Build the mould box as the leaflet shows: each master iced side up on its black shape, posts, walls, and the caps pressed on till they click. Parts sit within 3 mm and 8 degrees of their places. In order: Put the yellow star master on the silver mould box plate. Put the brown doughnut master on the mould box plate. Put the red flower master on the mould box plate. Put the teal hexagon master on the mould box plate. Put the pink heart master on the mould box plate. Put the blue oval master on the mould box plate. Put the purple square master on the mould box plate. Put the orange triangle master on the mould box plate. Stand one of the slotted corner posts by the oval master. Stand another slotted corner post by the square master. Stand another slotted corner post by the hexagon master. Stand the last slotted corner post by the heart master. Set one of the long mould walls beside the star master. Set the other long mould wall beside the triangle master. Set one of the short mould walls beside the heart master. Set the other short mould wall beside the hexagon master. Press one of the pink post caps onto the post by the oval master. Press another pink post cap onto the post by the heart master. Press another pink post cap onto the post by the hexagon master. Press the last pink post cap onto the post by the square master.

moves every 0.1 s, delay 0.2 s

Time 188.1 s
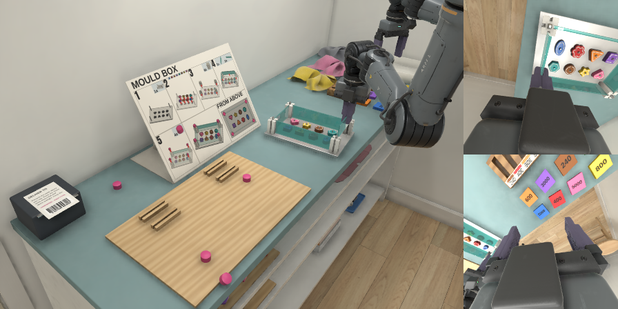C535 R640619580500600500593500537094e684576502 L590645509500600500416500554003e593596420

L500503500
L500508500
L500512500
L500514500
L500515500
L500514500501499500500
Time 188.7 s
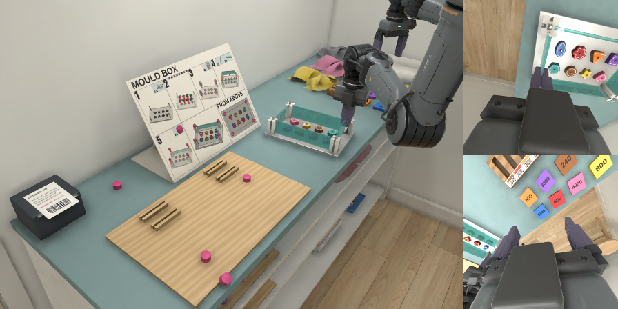C535 R640619580500600500593500537094e684576502 L590648509500600499416500554003e594596420

L500513500
L500509500
L500504500
hold
L499501500500500500500
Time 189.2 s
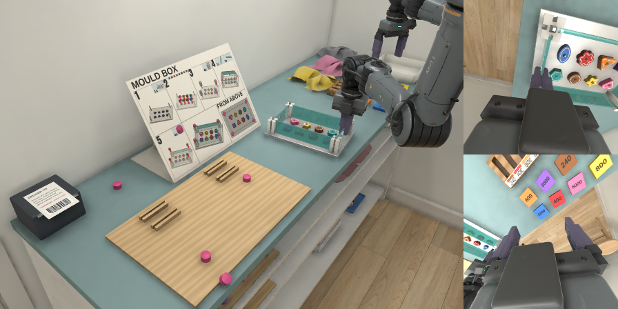C535 R640619580500600500593500537094e684576502 L590656509500600500415500553003e596596420

hold
hold
L500501500500500500515
L500501500500500500507
hold
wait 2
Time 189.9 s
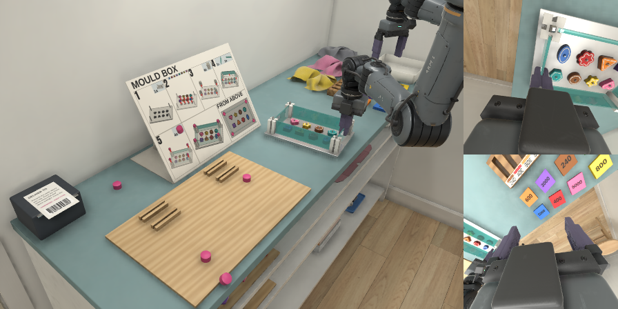C535 R640619580500600500593500537094e684576502 L590656509500600500415500553003e596596420

hold
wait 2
L500494500
L499487500500500500527
L495479498
L490474493
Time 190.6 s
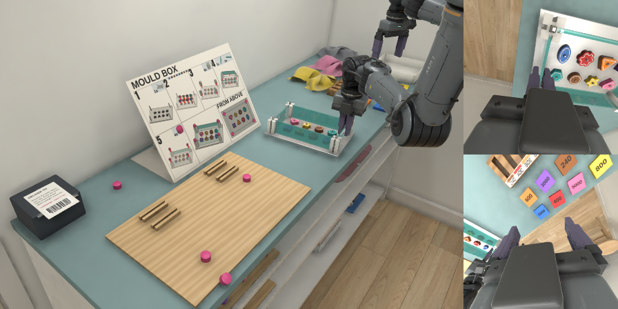C535 R640619580500600500593500537094e684576502 L590655509500600500415500553010e596596420

L477480484500501500500
L464490476500502500500
L455497469499502500500e502502477
L450500466499503500500e505501478
L448501465500503500500
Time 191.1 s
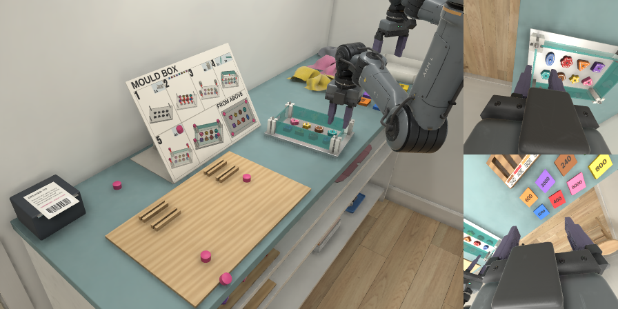C535 R640619580500600500593500537094e684576502 L577645501500600500416500555037e593597411

L447500466500502500500
L447500466500502500500
L448500466500503501500
L448500465500503501500
L447500465499502500500
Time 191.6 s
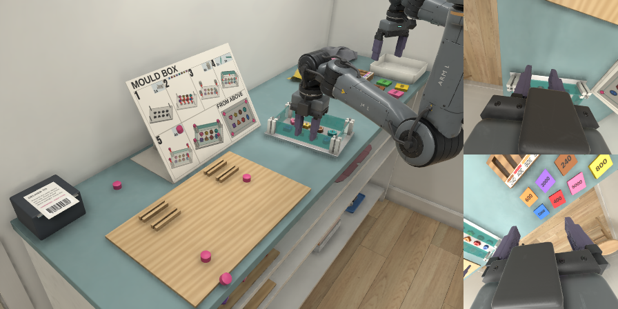C535 R640619580500600500593500537094e684576502 L548645482501600500419500559037e596597405

L448500467499502500500
L449500467500502501500
L454502470
L462504475
L475506485
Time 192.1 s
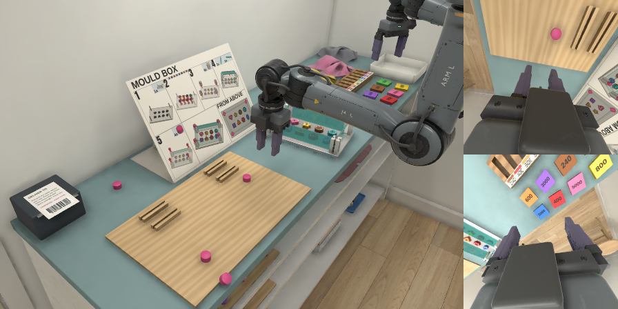C535 R640619580500600500593500537094e684576502 L522645464500600500422500562037e593597409

L488508493
L496506497
hold
hold
hold
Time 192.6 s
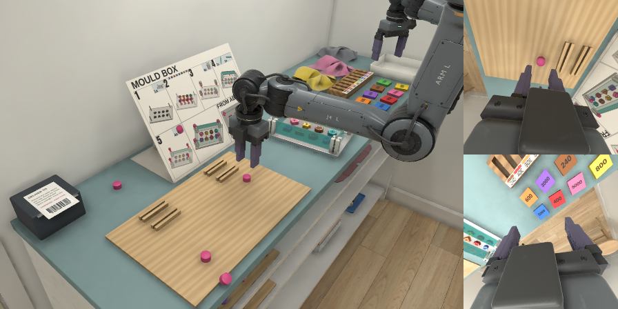C535 R640619580500600500593500537094e684576502 L510648457500600500422500562037e588596411

hold
L500503500
L499507500
L500515500
L500522500
L500526500
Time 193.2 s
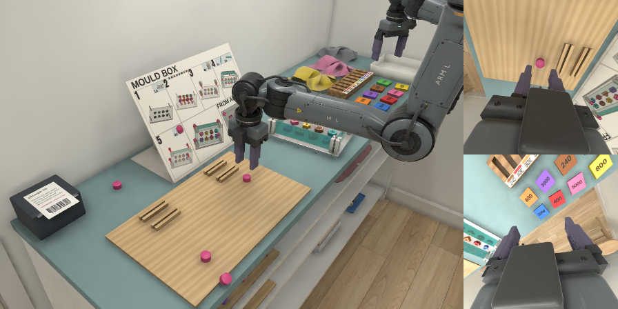C535 R640619580500600500593500537094e684575502 L509651457500600500422500562037e588596412

L500524500
L500517500
L500509500500500500463
hold
hold
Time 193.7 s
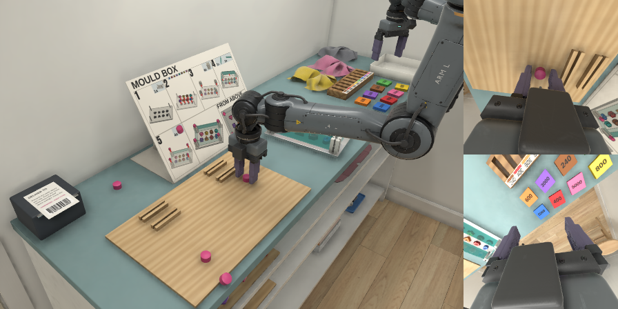C535 R640619580500600500593500537094e684575502 L510662457500600500422500562037e588596413

hold
hold
hold
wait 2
L501497500
L504491502
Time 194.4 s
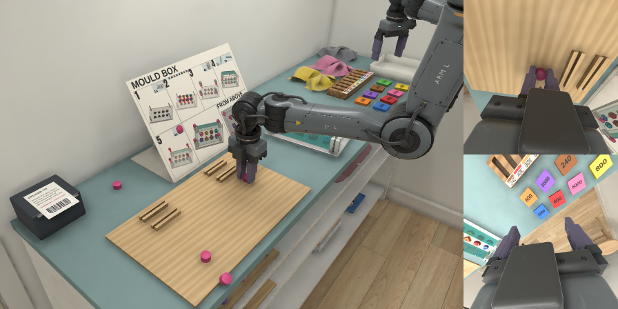C535 R640619580500600500593500537094e684575502 L510662457500600500422500562022e588596413

L513478507
L523467512500499500500
L536465519500498500500
L546468524500497499500e514501485
L552480526500497499500e513501486
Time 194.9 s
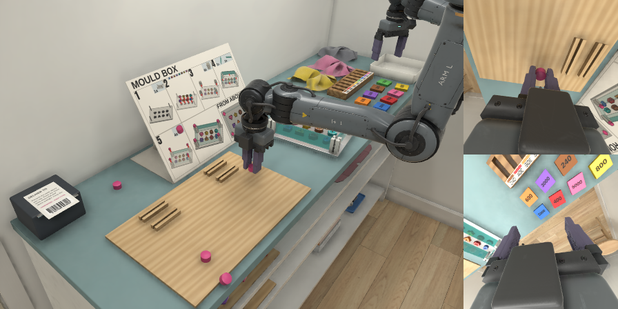C535 R640619580500600500593500537094e684575502 L517651460499600500421499562022e593597408

L553491527500497499500e510500487
L553497527500497499500e506499488
L552499527500497499500e502499491
L553500527500497500500e499500494
L553501527500497500500e496500498
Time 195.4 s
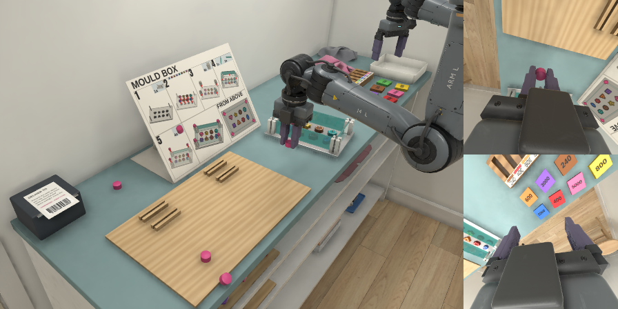C535 R640618580500600500593500537094e684575502 L545643475500600500418500557022e596596400

L551501527
L547500526500499499500
L538500520500499499500
L527501514
L515504508
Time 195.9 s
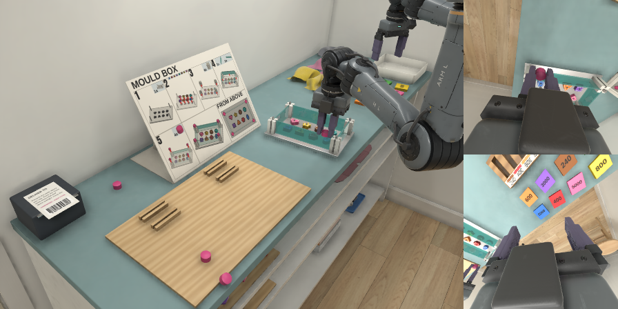C535 R640619580500600500593500537094e684576502 L573643489500600499416500554022e593596402

L506507503
L501505500
L500502500
L500501500
L500501500
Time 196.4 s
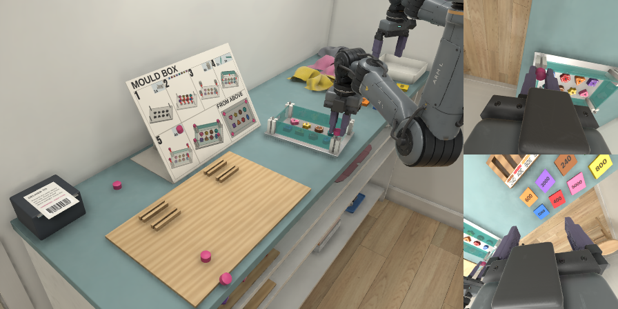C535 R640619580500600500593500537094e684576502 L579645492500600500415500553022e594597403

hold
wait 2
L500501500
L500502500
L500503500
L500504500
